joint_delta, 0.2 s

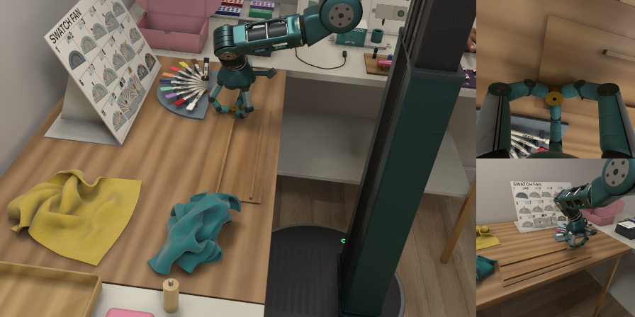R joints -1 -4 77 -38 -88 -66, 315 -64 6, 0 0 -100, 28 96 0, 23, tips 0 -21 136, 16 9 136, -17 10 136. Torso joints 834. Base. Camera 196 1151 766, 6 -80 -60, -99 -13 7

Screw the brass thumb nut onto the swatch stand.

R500500500500500500485t500502499i495497497m504497497 B500500500
